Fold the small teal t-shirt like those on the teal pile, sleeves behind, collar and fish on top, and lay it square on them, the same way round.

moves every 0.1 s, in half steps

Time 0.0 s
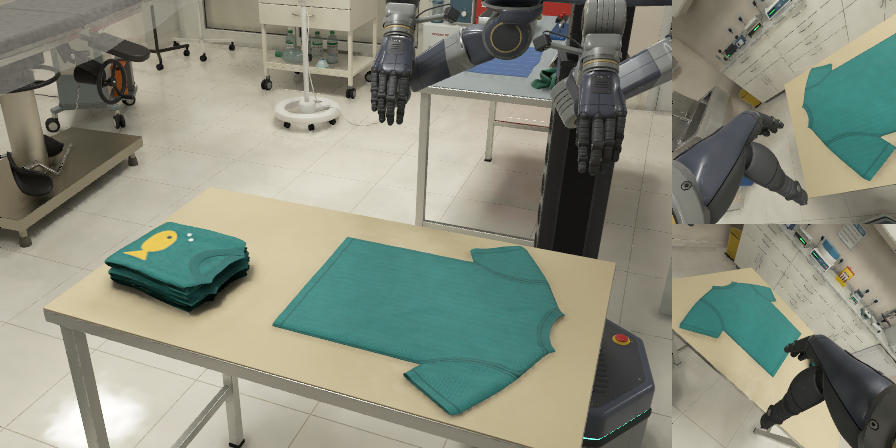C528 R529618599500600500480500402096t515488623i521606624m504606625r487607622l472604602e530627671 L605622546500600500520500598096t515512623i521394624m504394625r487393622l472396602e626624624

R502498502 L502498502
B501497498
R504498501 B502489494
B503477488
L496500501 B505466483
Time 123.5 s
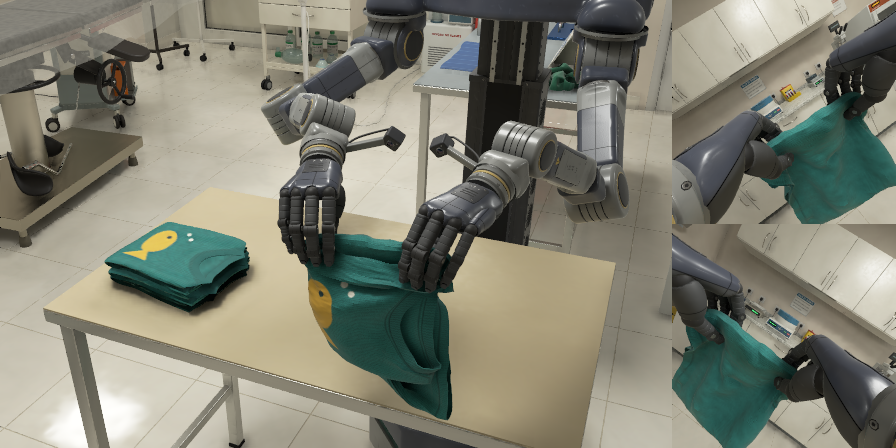C528 R494619454501583444483445418004t517540624i521559626m504559626r487552622l472554610e477613578 L522619442458583464549555568004t516459623i521439626m504441626r488446622l473445609e606630525

hold
hold
hold
hold
hold
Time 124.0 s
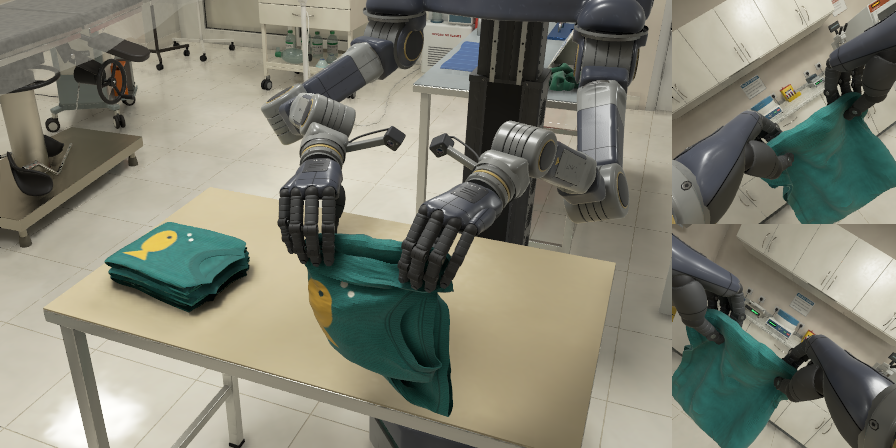C528 R494618454501583444483445418004t517540624i521559626m504559626r487552622l472554609e477613578 L522619442458583464549555568004t516459623i521439626m504441626r488446622l473445609e606630525

L502498502498500500500
hold
hold
B499495499
B497486498
B495476496
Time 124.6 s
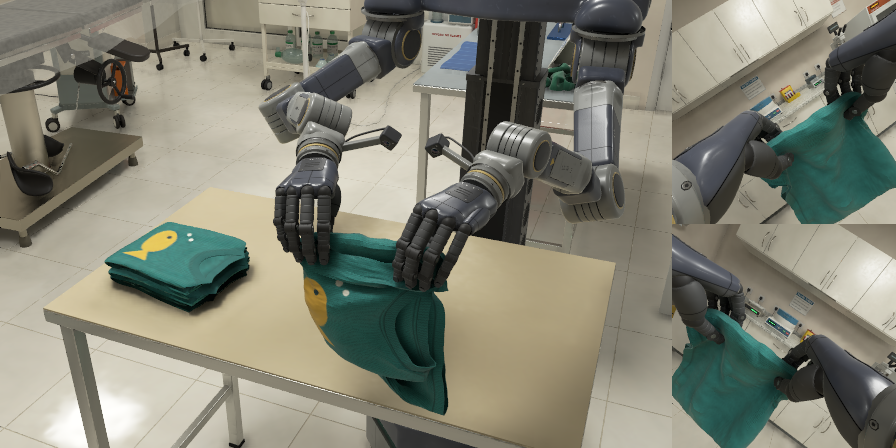C528 R491619456501583444483445418004t517540624i521559626m504559626r487552622l472554609e475613580 L519619444457583464549555567004t516459623i521440626m504441626r488446622l473445609e603631526

R492496508 B494467495
B492459493
B490452492
B489446491
B488441490
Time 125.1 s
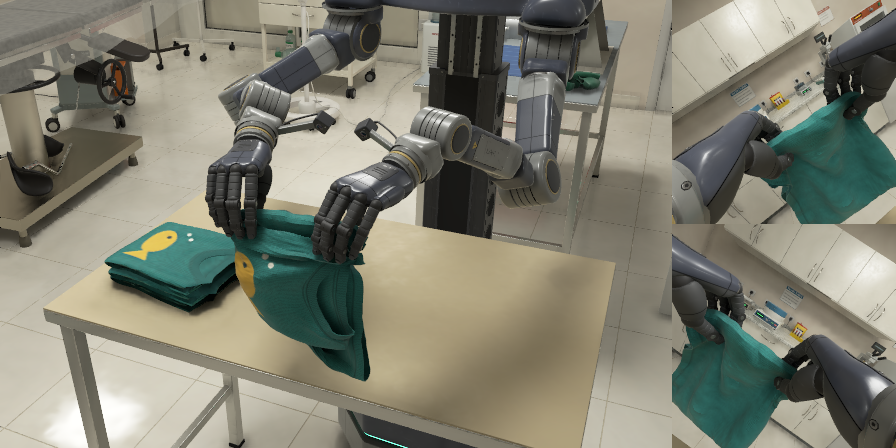C528 R464618475499583444481445419004t517540624i521559626m504559626r487552622l472554609e454613597 L492619462456583465551555566004t516459623i521440626m504441626r488446622l473445609e581630540

B487437489
B487435489
B487434489
B487435489
B487437490
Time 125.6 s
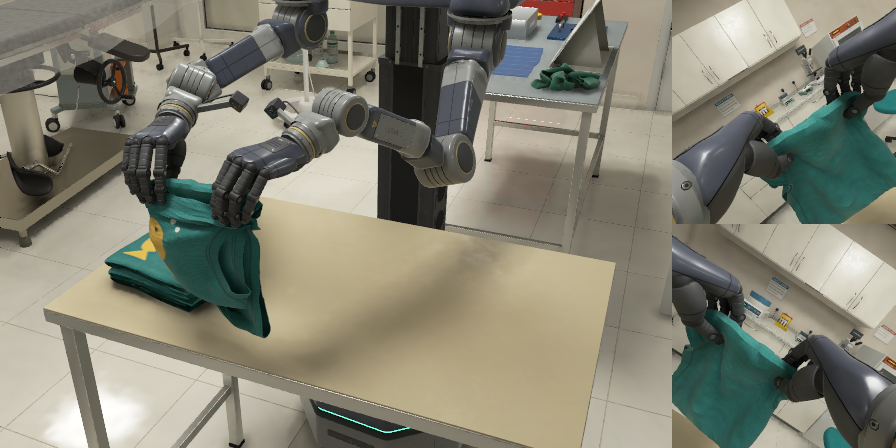C528 R427618502497583444477445420004t516540624i521559626m504559626r487552622l472554609e423613623 L454619487455583467554555564004t517459623i521440626m504441626r488446622l473445609e548631561

B488440490
B489445491
B490451492
B491458493
B493467494
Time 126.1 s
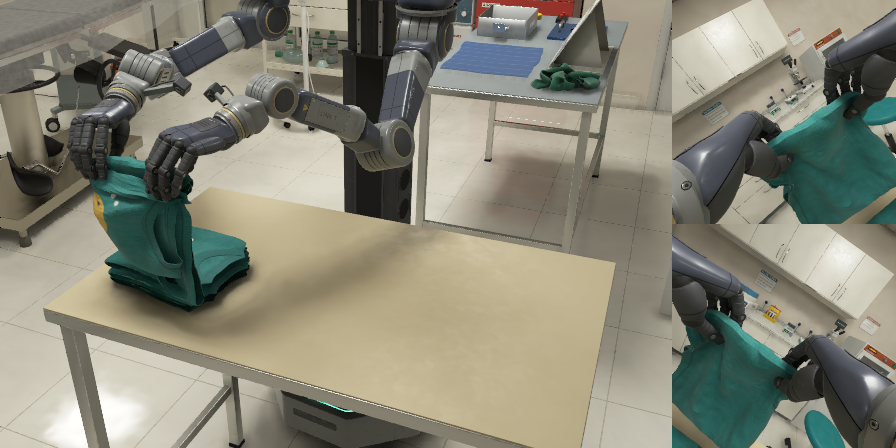C528 R401618524495583444474445421004t516540624i521559626m504559626r487552622l472554609e399613646 L427619508454583468556555562004t517459623i521440626m504441625r488446622l473445609e522630580

B495476496
B497485497
B499494499
hold
hold
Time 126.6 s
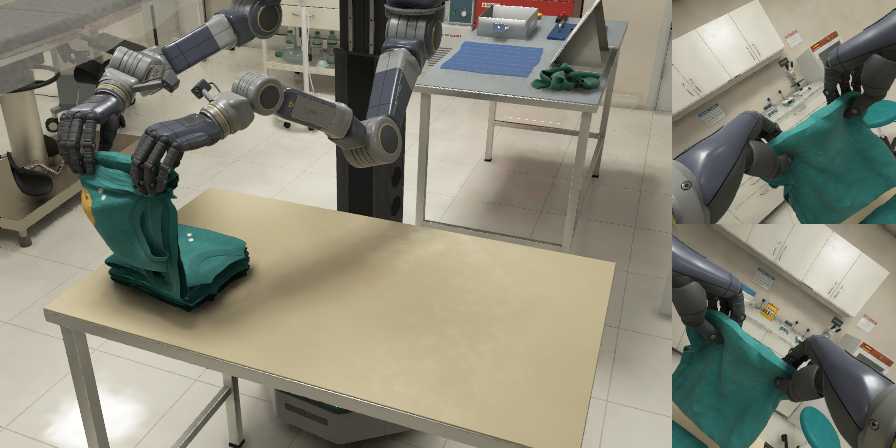C528 R396618527495583444474445421004t516540624i521559626m504559626r487552622l472554609e393613652 L423619512454583468557555562004t517459623i521440626m504441625r488446622l473445609e515630585

hold
hold
hold
hold
hold
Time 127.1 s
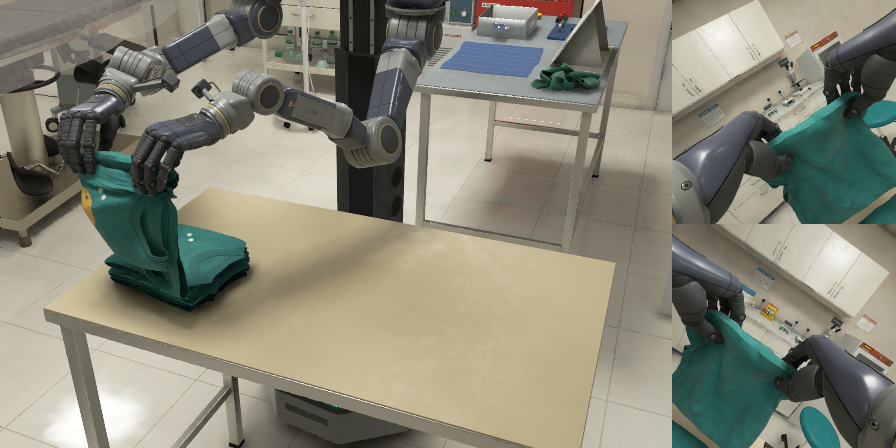C528 R396618528495583444474445421004t516540624i521559626m504559626r487552622l472554609e393613652 L422619512454583468557555561004t517459623i521440626m504441625r488446622l473445609e515630585

hold
hold
hold
hold
hold
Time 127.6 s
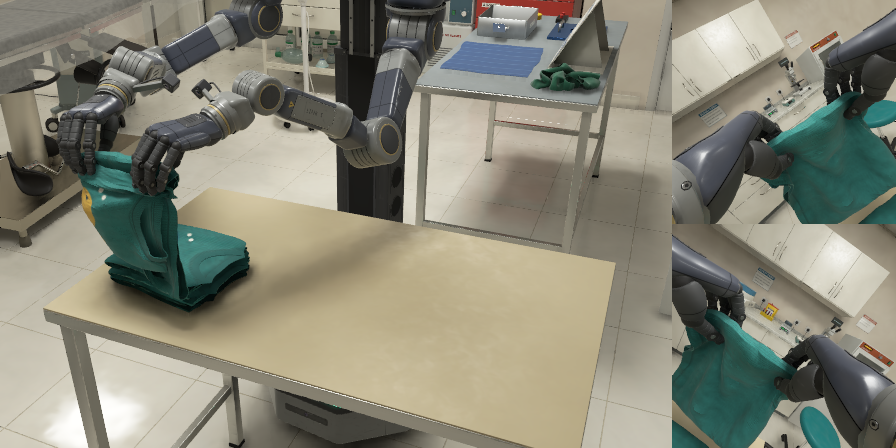C528 R396618528495583444474445421004t516540624i521559626m504559626r487552622l472554609e393613652 L423619512454583468557555561004t517459623i521440626m504441625r488446622l473445609e515630585

L502498502
hold
hold
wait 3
R503496507500498500500 L505496507500498500500
R506496512 L507494514500496500500
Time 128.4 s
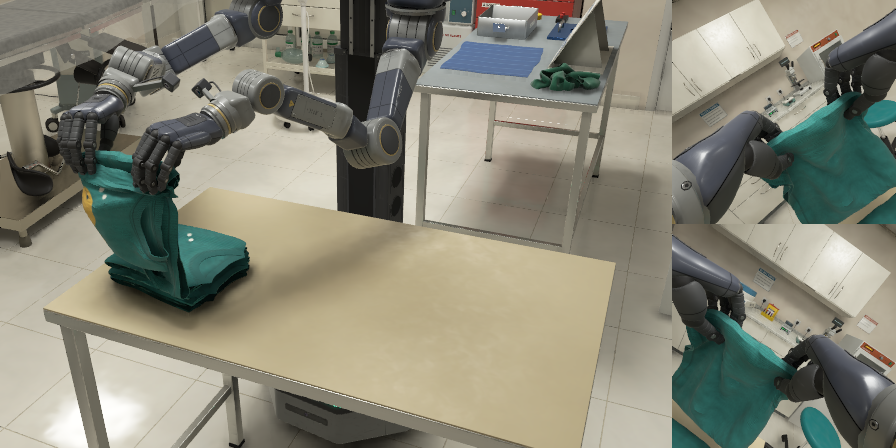C528 R396618528495583444475445420004t516540624i521559626m504559626r487552622l472554609e393613652 L423618513454583468556555562004t517459623i521440626m504441625r488446622l473445609e515631585

R505494513498496502500 L510494519498496502500
R507494514498494502500 L510494521498496502500
R509494514498494500500 L510496521500494500500
R507496516500494500500 L511494523500494500500
R507496516498494502500 L511496525498492502500
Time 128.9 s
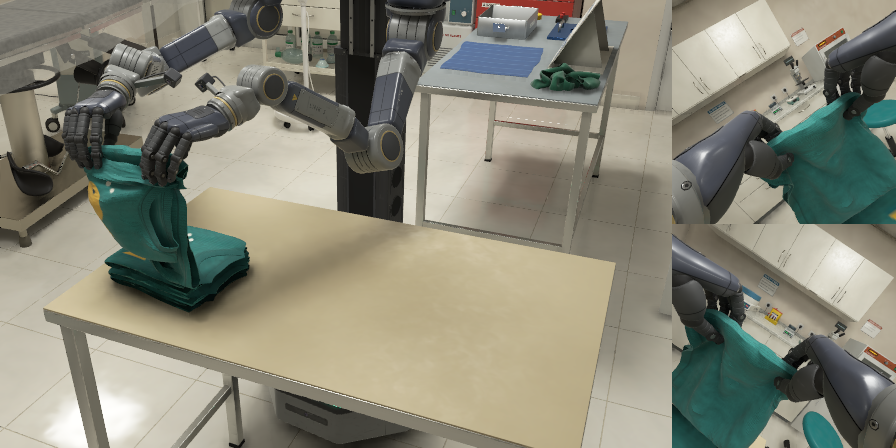C528 R398617532498582443479444420004t517540624i521559626m504559626r487552622l472554609e391614656 L425617518455582465552556564004t517459623i521440626m504441625r488446622l473445609e516635587

R509496516498492502500 L511496525498492502500
R509498516498492500500 L511498523498492500500
R509498516498492502500 L513498523498492500500
R509500516498492502500 L513500523498492502500
R509500514498492502500 L511500523498492502500
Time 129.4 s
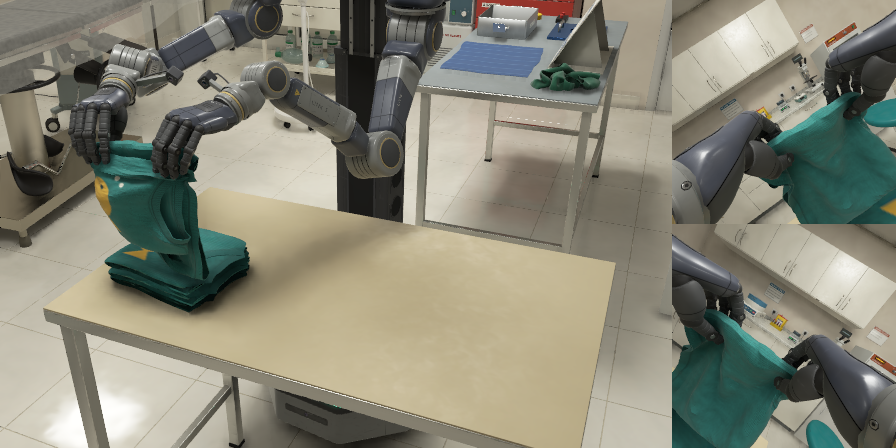C528 R400617535501581441486442420004t517540624i521559626m504559626r487552622l472554609e389616660 L428617524458581459546558567004t516460623i521440626m504441625r488446622l473445609e516640591

R509504514498492502500 L512504521498492502500
R508508512496492501500 L510508519496492501500
R505510507496494501500 L507512514496494501500
R503512505498496502500 L504510509498496502500
R502514500 L502514502
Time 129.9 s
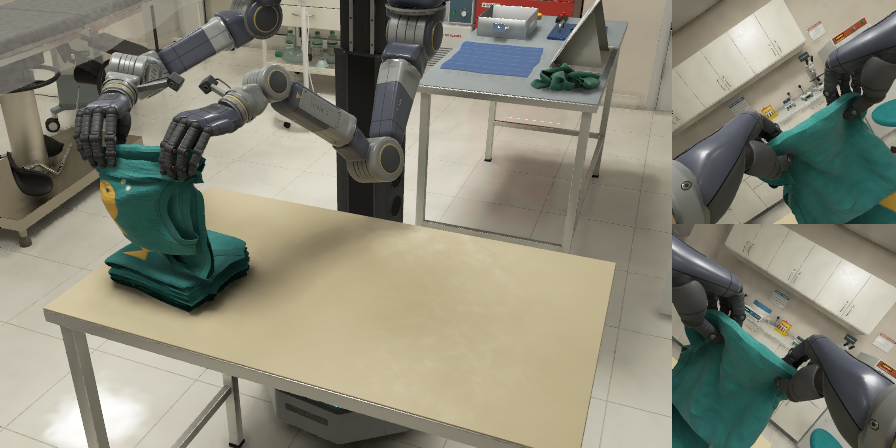C528 R401620537504579439491439421004t517540624i521559626m504559626r487552622l472554609e388618663 L430620527459579455542560568004t516460623i521440626m504441626r488446622l473445609e517644595

R500516498500498500500 L500516500500498500500
R499518496 L500518498
R497518495500498500500 L498516498500498500500
R497516493 L497516493
R494514490500498500500 L496514491498498502500
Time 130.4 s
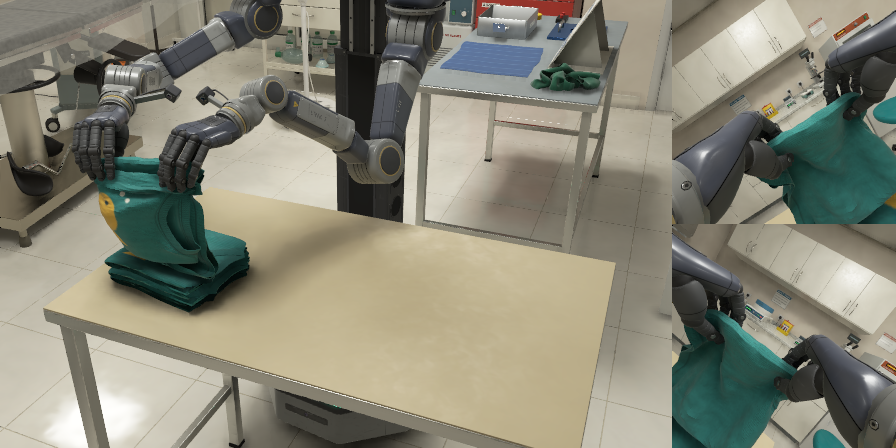C528 R400625535505579439492440421004t517540624i521559626m504559626r487552622l472554609e389619663 L429625526460579454541560568004t516460623i521440626m504441626r488446622l473445609e517646597

R493514486 L494512488
R493510486e501486488 L494514488500498500500
R495510487500498500500e503488488 L494510488
R492508488e505492487 L494510488500498500500
R494508490 L494508488
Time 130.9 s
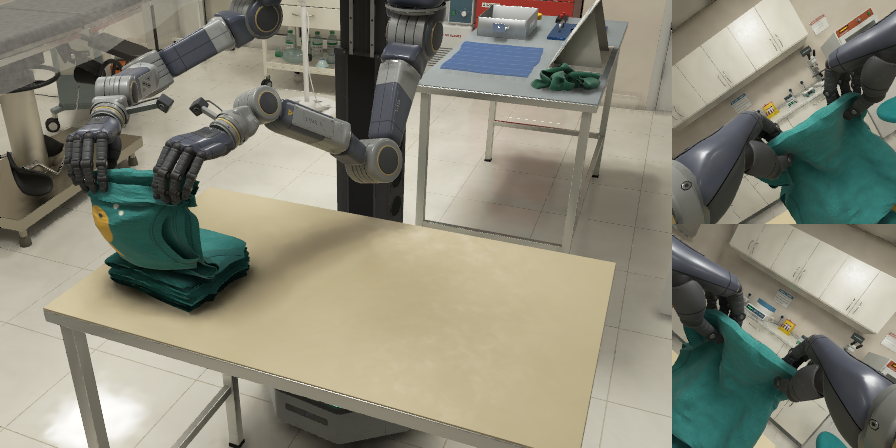C528 R397629531506579439493440420004t517540624i521559626m504559626r487552622l472554609e389617660 L427629522461579453540560569004t516460623i521440626m504441626r488446622l473445609e516645597

R495508493 L496508491
R497508493 L497506493
R497506493 L497506493
R497506493 L497504493
R499504496 L499504494
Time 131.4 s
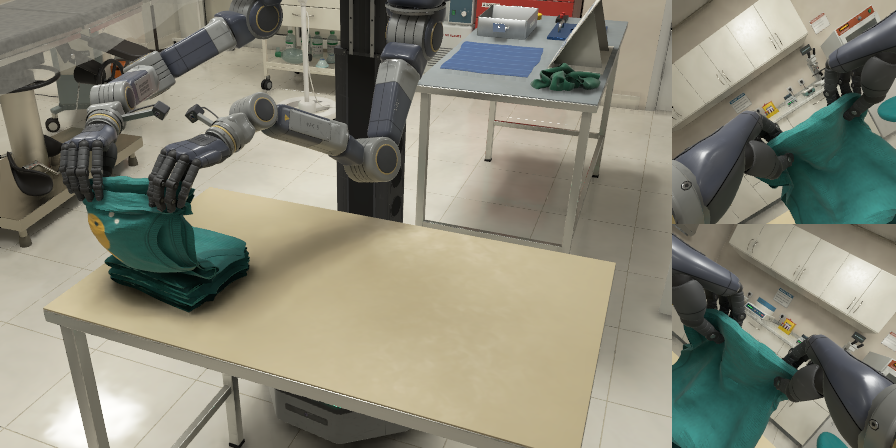C528 R396631528506579439493440420004t517540624i521559626m504559626r487552622l472554609e391617658 L425631519461579453540560569004t516460623i521440626m504441626r488446622l473445609e516645597

R498502498 L499504496
R500502498 L499504496
R500502498 L498502498
R500502498 L500500498
hold
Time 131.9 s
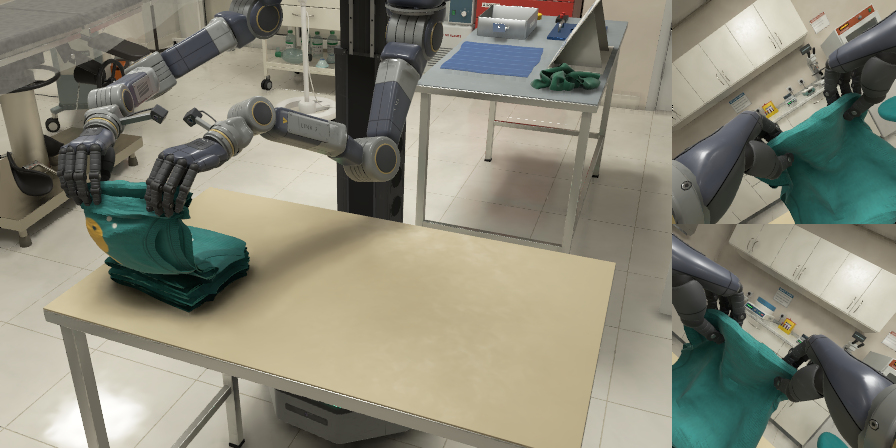C528 R395632527506579439493440421004t517540624i521559626m504559626r487552622l472554609e392617657 L425632518461579453540560569004t516460623i521440626m504441626r488446622l473445609e515644596

hold
L502498502
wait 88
R502484502 L502484500500502500500
R502470502500504500500 L502470498
R502466502 L500466498500504500500
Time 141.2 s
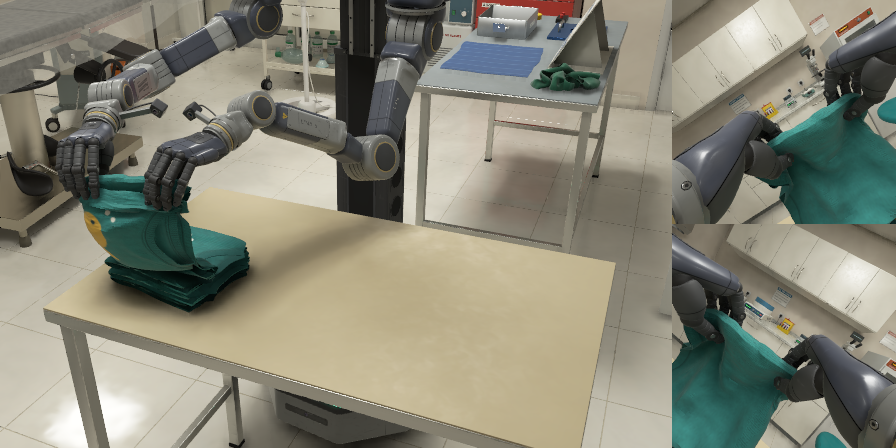C528 R395628527505579439492440421004t517540624i521559626m504559626r487552622l472554609e391616656 L424628518460579454541560568004t516460623i521440626m504441626r488446622l473445609e515643595

R502470502500504502500 L501470496500504500500
R500472500 L499474494500504500500
R500476498498504500500 L498478491500504502500
R497478493498504500500 L496478489
R496478491500504500500 L495478487500502500500
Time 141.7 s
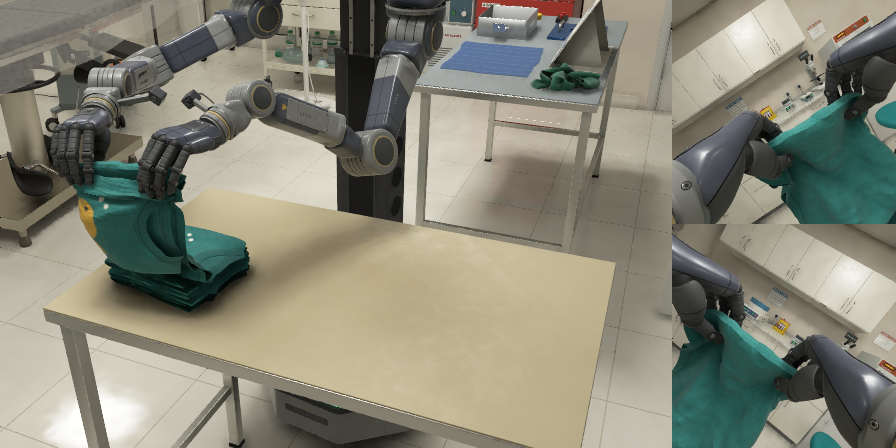C528 R394622526503579439490439421004t517540624i521559626m504559626r487552622l472554609e391613655 L423622515458579455543561567004t516460623i521440626m504441626r488446622l473445609e514639592

R494482488500504500500 L493482486500504500500
R494490488500504500500 L491488484500504500500
R494498488e507486485 L492498482e499480485
R494506488500502502500 L491508484500502500500
R494514490500504502500 L495514487
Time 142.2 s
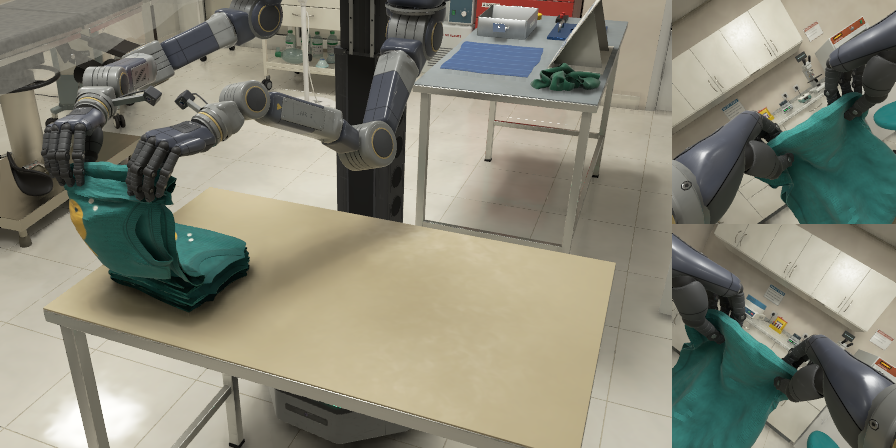C528 R392621522501579439487439422004t517540624i521559626m504559626r487552622l472554609e393609651 L420622510457579457545560566004t516460623i521440626m504441626r488446622l473445609e513633588

R497518493 L495516493498504502500
R502518500498502500500 L500518500
R506518510 L507518506498502502500
R509518516498502502500 L509516512498502502500
R512514519498504502500 L509514516498502502500
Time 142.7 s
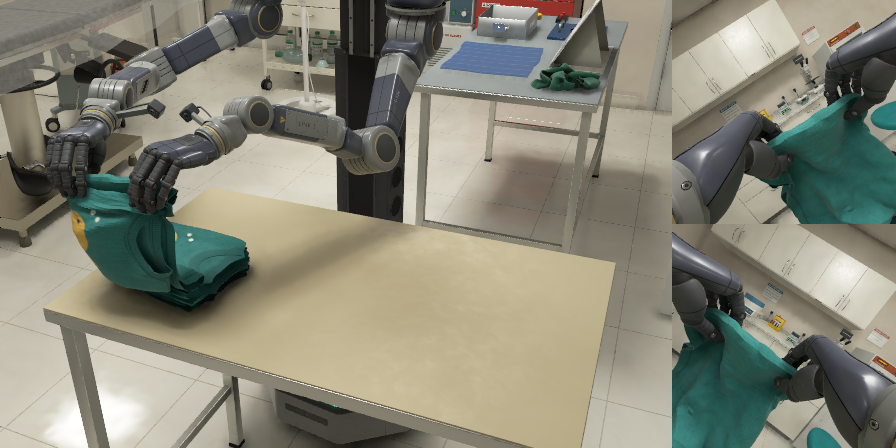C528 R392627523499578438486438423004t517540624i521559626m504559626r487552622l472554609e393613652 L421627511455578456546562564004t516460623i521440626m504441626r488446622l473445609e514636589

R514510522 L511512517498502500500
R514506522498502502500 L513506517498502502500
R516504522498502502500e498520516 L512504519498504502500
R515504524498502502500e498522516 L514502522498504502500
R515502526498502502500e502528517 L516500522498502502500
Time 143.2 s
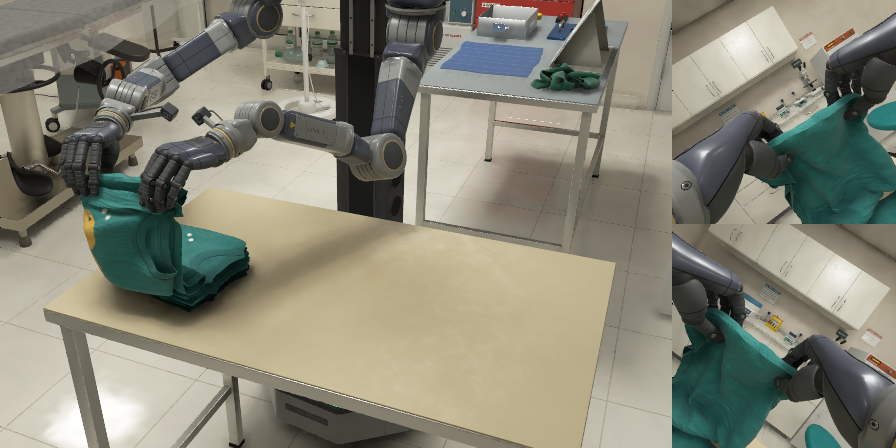C528 R396629528497577436485436424004t517540624i521559626m504559626r487552622l472554609e393620657 L424629516453577456547564561004t516460623i521440626m504441626r488446622l473445609e518641592

R517502526498504502500e504530517 L515504524498502502500
R517502526e506530518 L515502524498504502500
R517502526498502502500e507530516 L515502524
R517502526496502501500e509530516 L516502522498502502500
R517504526e509528516 L513504523496502501500
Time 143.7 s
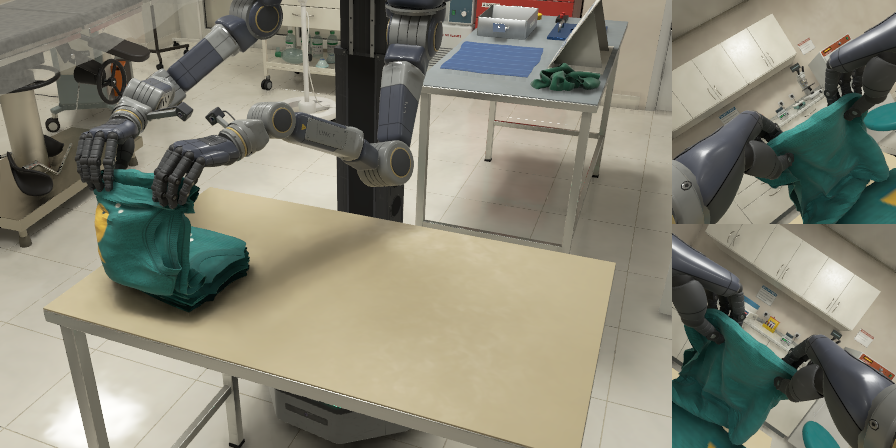C528 R400630535494575434484434427004t517540624i521559626m504559626r487552622l472554609e394629662 L427630522451575455547566559004t516460623i521440626m504441626r488446622l473445609e522647596

R517506526498502502500e511528517 L513506523496502501500
R515506526498504502500e511528515 L514506522498504502500
R515508526498504502500e513528515 L514508522498504502500
R515510526498502502500 L516510522498502502500
R515510524498502502500 L516510522498502502500
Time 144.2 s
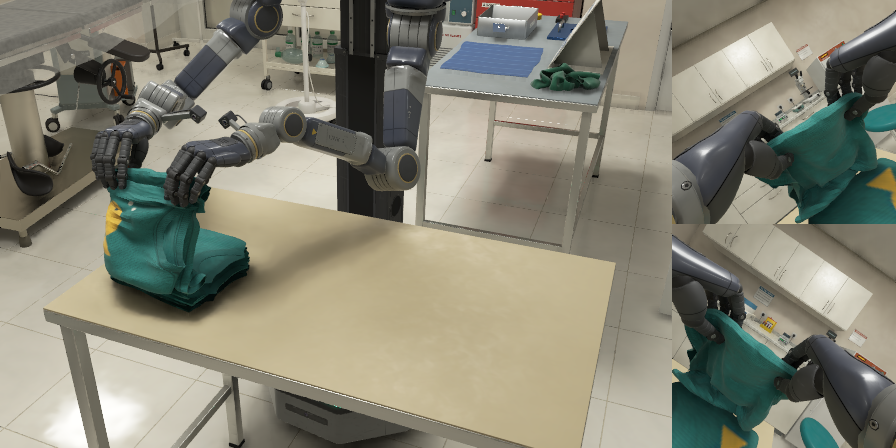C528 R403632542492573433482432428004t517540624i521559626m504559626r487552622l472554609e398638668 L431632528449573455548568556004t517460623i521440626m504441626r488446622l473445609e526652601

R515510524498502502500 L514512522498502502500
R515512524496502501500 L514512522498502502500
R515514526496502501500 L514512522496502501500
R515514524498504502500 L514514522496504501500
R513514523497504503500 L514514522
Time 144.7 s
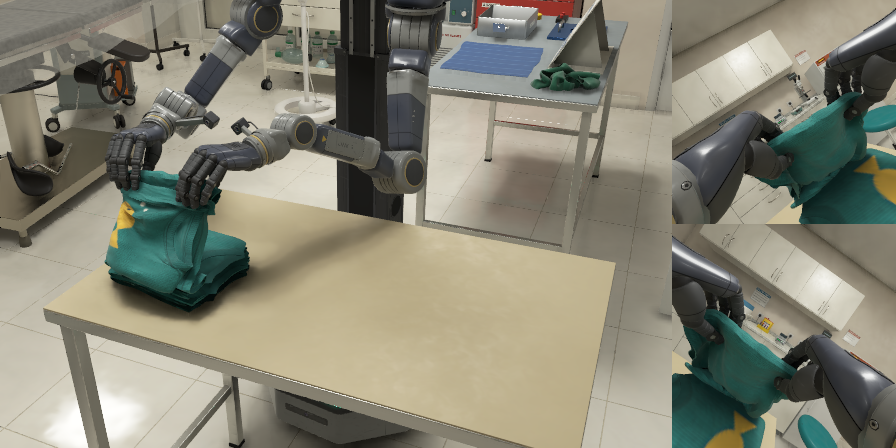C528 R407636548489571431481430431004t517540624i521559626m504559626r487552622l472554609e403646673 L434636533447571454549570552004t517460623i521440626m504441626r488446622l473445609e531656607

R514514522 L512514519498502502500
R514514522498500502500 L512512519497502503500
R512516521498502502500 L512516519498502502500
R512516519496502501500 L512516519498500502500
R512516519 L512518519496500501500
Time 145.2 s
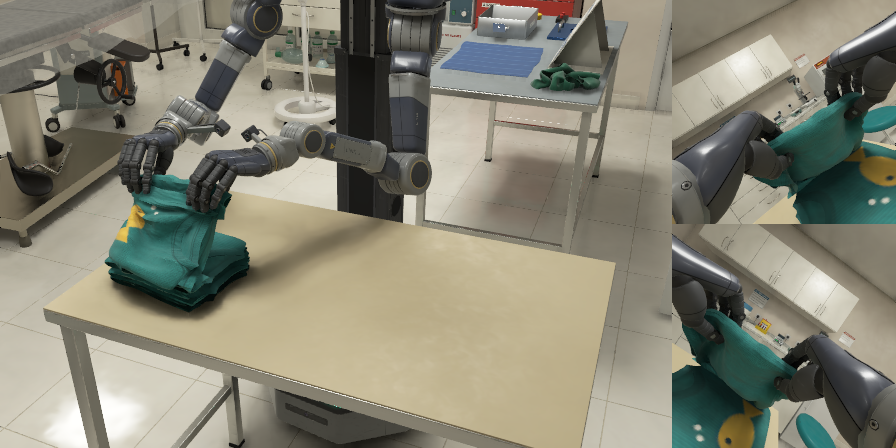C528 R410641553487569429482428433004t517540624i521559627m504559626r487552622l472554609e410653679 L437641538446569453548572550004t517460623i521440626m504441626r488446622l473445609e534660613

R512516519498500502500 L510518519495502503500
R510518519497500503500 L510518519
R510518519495502503500 L511518517498500502500
R511518517 L511516515496500501500
R511518515498500502500 L509516514
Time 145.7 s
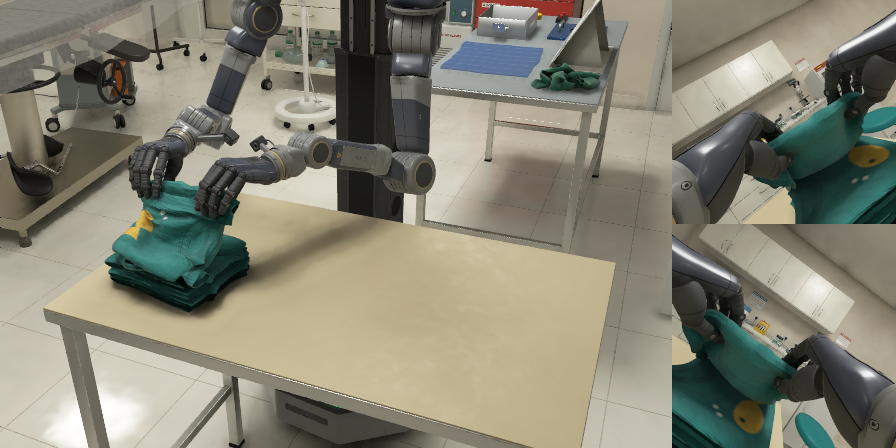C528 R413646558485567427483426436004t517540624i521559627m504559626r487552622l472554609e417659685 L439646542444567451547574547004t517459623i521440626m504441626r488446621l473445609e537663621

R509516514497500503500 L507518514498502502500
R508516512 L508518512
R506516512498500500500 L508516510498500502500
R506516512498500500500 L506514512
R506516512498500502500 L506516510498500502500
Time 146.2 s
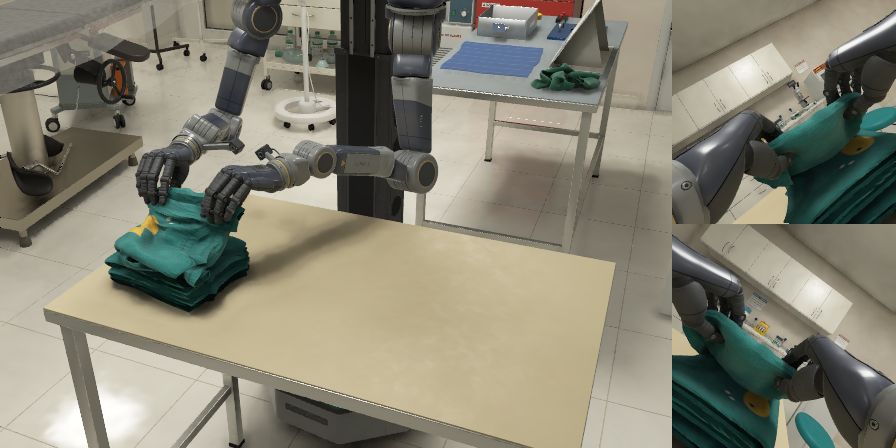C528 R415651560484565426483424437004t517540624i521559626m504559626r487552622l472554609e423662689 L441650545443565450547576545004t517459623i521440626m504441626r488446621l473445609e539665627

R506516510 L506516510
R504516509 L506516510
R504516509498500502500 L504516509500500502500
R505514507 L505516507498500502500
R505514507 L505514507
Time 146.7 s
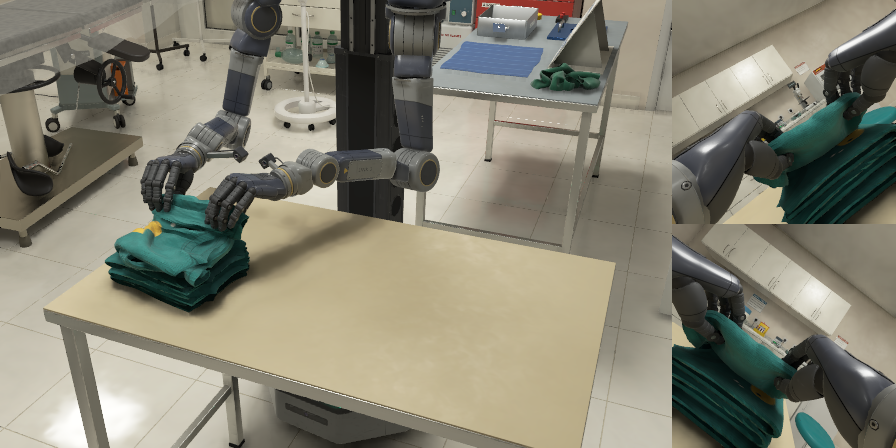C528 R416655562484564425484423438004t517540624i521559626m504559626r487552622l472554609e429664692 L442655547442564449546577544004t517459623i521440626m504441626r488446621l473445609e541666631

R503516507 L505514505
R503516505498500502500 L503514505
L502508502498500502500
L502502502
L502500502500500500500
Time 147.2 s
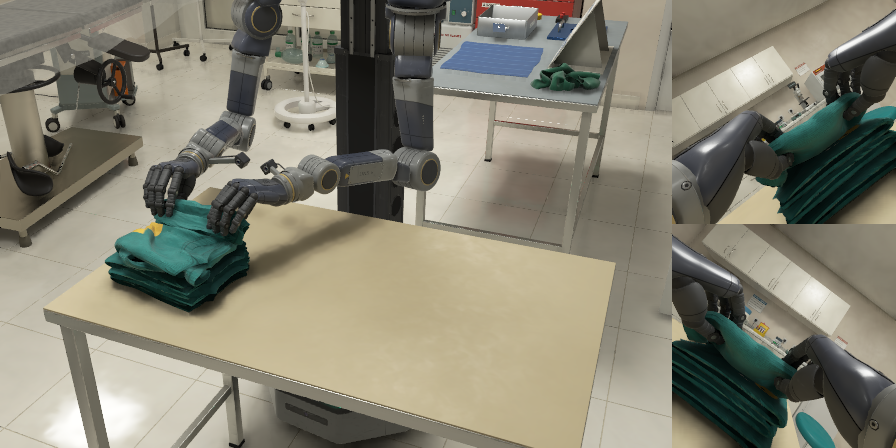C528 R416658563483563424485422439004t517541624i521559626m504559626r487552622l472554609e432665693 L442658547442563448546578543004t517459623i521440626m504441626r488446621l473445609e542666633

hold
hold
hold
R500498502
hold
hold
hold
R500498502
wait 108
L500498500
R500498500t500509497i499491497r501500500l500501500 L500496500t500491497
Rt499502499i500495498m500498499r500504500l500504500 L500496500t499495498i500507498m500503499r500499500l500498500
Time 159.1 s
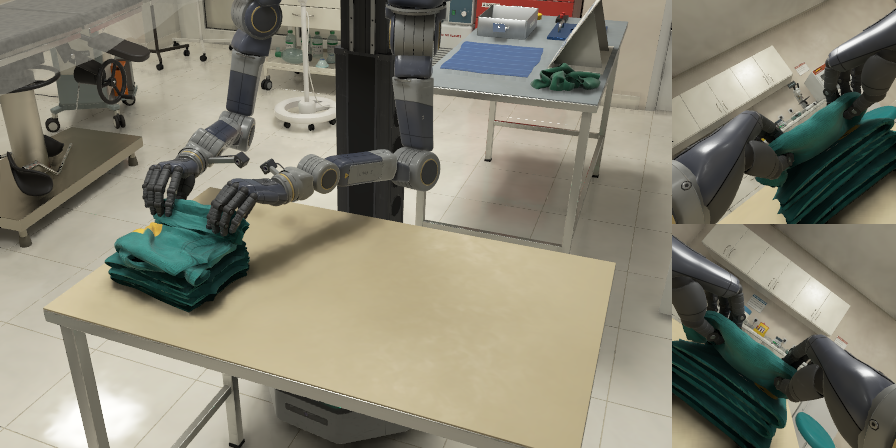C528 R416657563483563424485422439004t517540624i521559626m504559626r487552622l472554609e431665693 L442657547442563448546577544004t517459623i521440626m504441626r488446621l473445609e541666633

R500496500t499495501i500500499m500501500r500508500l499508500 L500496500t499502500i500502499m500500499r500495500l499494500
R500496500t498492501i500502499m500502500r500509500l500508500 Lt498507501i500500499m500498500r500493500l499492500
Rt499493500r500506500l500506500 L500498502t499507501i500499500r500494500l500494500
Rt499495500l501503500 L500498502t499506501m501498500l500496500
hold
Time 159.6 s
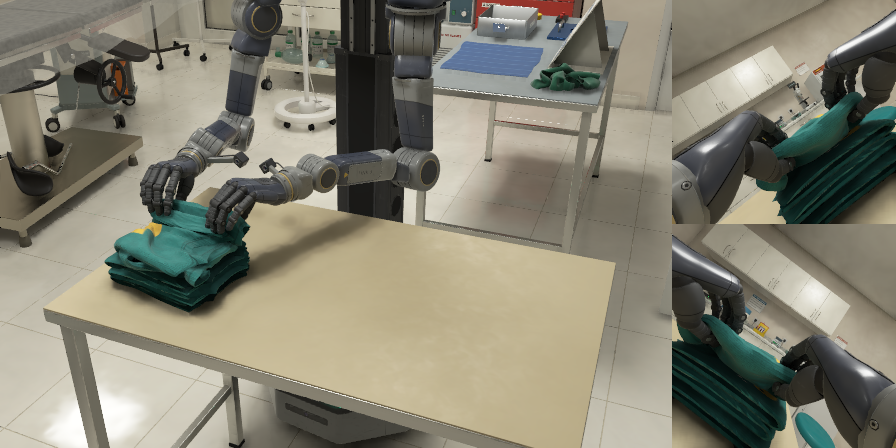C528 R416657562483563424485422439015t515532625i521561625m504561626r487562622l472563609e431665693 L442657547442563448546578544014t515467624i521439626m504439626r488439621l472438609e541666632

Rt500501500 Lt500501500l500499500
Rt500499500i500502500m500502500r500502500l500503500 Lt500501500i500498500m500498500r500497500l500497500
R502498500
L500496502
hold
R502498502t500498500i500503500m500503500r500503500l500502500 Lt500503500i500497500m500497500r500497500l500497500
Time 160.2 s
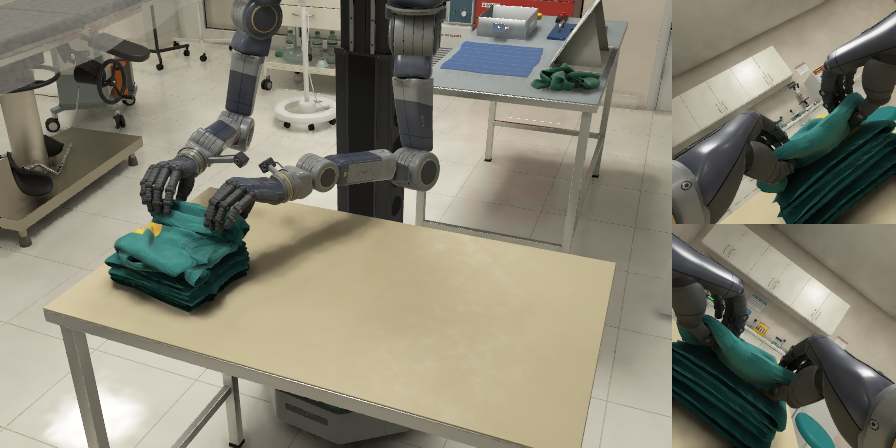C528 R416657562483563424485422439018t515530625i521563625m504563626r487564622l472566609e431665693 L442657547442563448546578544018t515469625i521437626m504437625r488436622l472434609e541666632

R502496502
R503496503t500497500i500503500m500503500r500503500l500503500 L502498502t500503500
Rt500496500i500503500m500504500r500503500l500504500 Lt500503500i500497500m500497500r500497500l500497500
R503498503r500503500 L503496505t500503500
R503496505t500496500i500504500m500504500r500504500l500504500 L503496507t500504500i500496500m500496500r500496500l500496500
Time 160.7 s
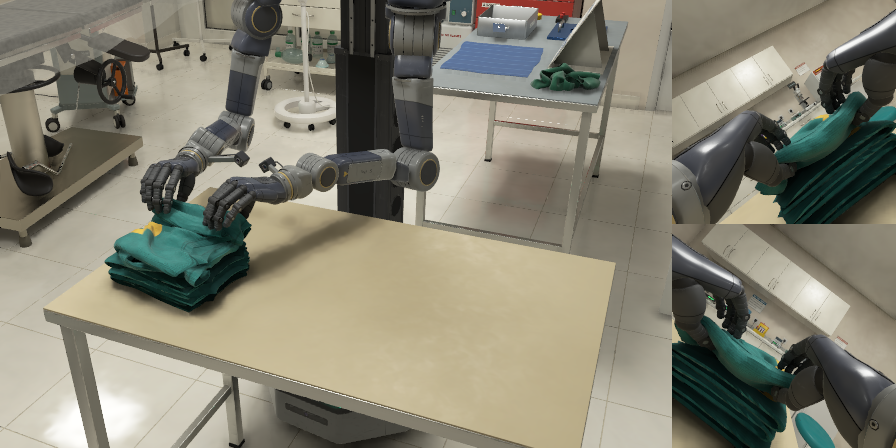C528 R416657562483563424485422439028t515526625i521568625m504568626r487568622l472570609e431665693 L442656548442563448546578544026t515474625i521432626m504432625r488432622l472430609e541666633

R505496507 L503498507
R505496507t500495500i500505500m500504500r500505500l500505500 L503498507t500505500i500495500m500495500r500495500l500495500
R505498505 L505498507
L503498505
R502498502
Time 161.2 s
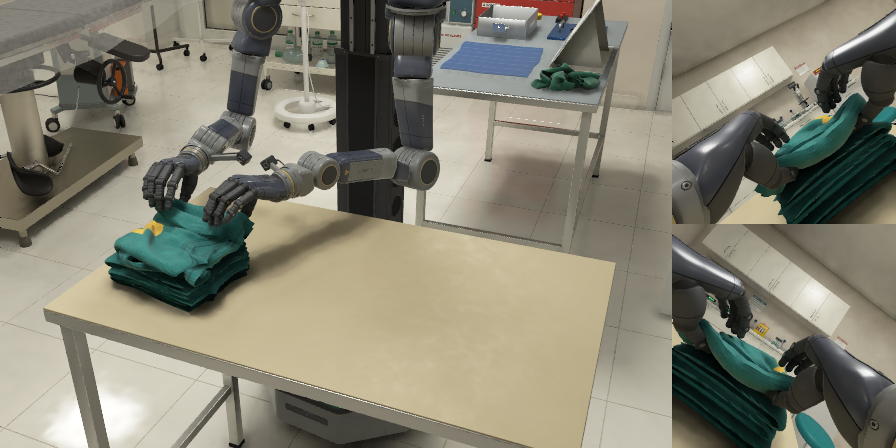C528 R417656563483563424485422439038t515520625i521573625m504573626r487574622l472576610e432665694 L442656549442563448546578544038t515479625i521427626m504427625r488426622l472424609e541666634

hold
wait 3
R503500505 L503498505
R504500509 L504498509
R508500512 L508500512
R509498514e504500509 L509500514
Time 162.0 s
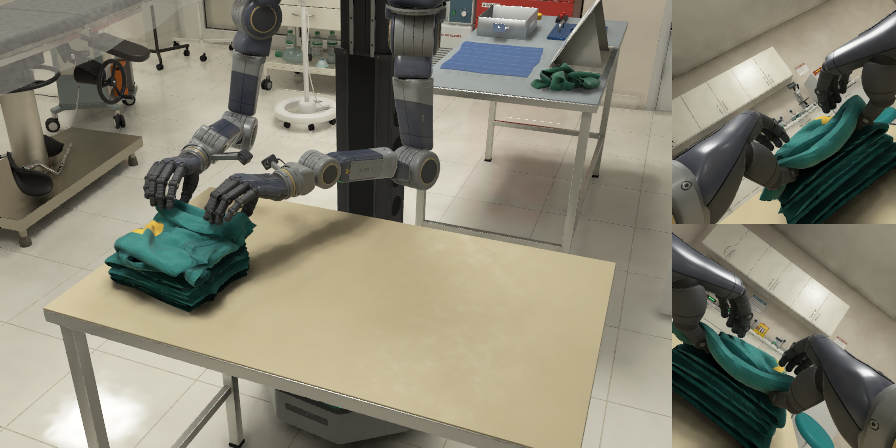C528 R418656565483563424485422439038t515520625i521573625m504573626r487574622l472576609e433665695 L443656550442563448546578544038t515479625i521427626m504427625r488426622l472424609e542667636

R509500516e508502512 L509500514
R509502516e513502513 L509500516
R511502517e516502512 L509502516
R511500517 L511502517
R509500516 L509500514
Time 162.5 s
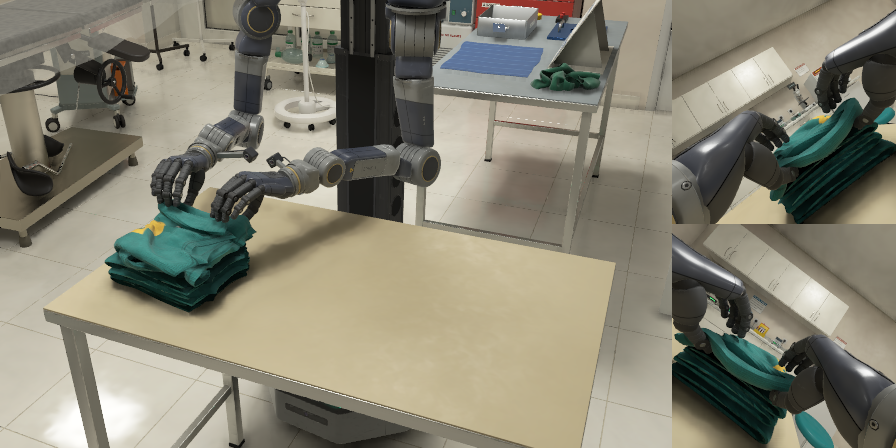C528 R420657569483563424485422439038t515520625i521573625m504573626r487574622l472576609e437666699 L445657554442563448546578544038t515479625i521427626m504427625r488426622l472424609e543667641

R507500514 L509500514
R506500512 L508500512
R506500508 L506500510
R505498505 L503500505
hold
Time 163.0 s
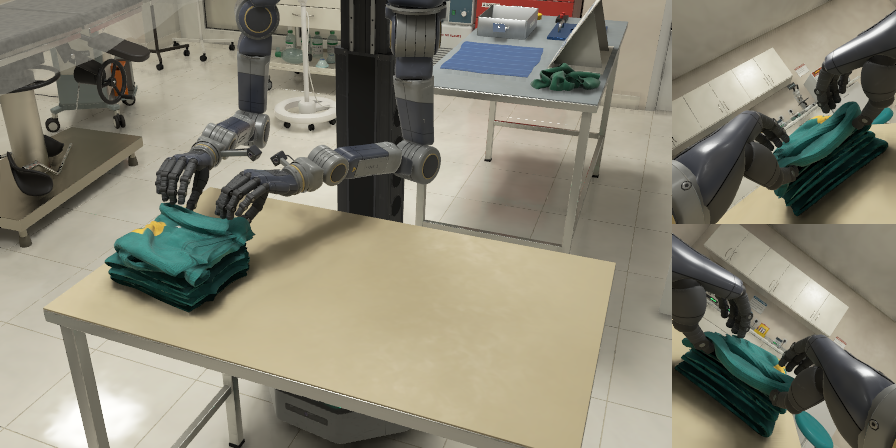C528 R422657571483563424485422439038t515520625i521573625m504573626r487574622l472576609e440666701 L447657557442563448546578544038t515479625i521427626m504427625r488426622l472424609e543667645

hold
R500500502
hold
L502498502
R506498510502502498500 L506498510
R510498519 L511496517502500498500
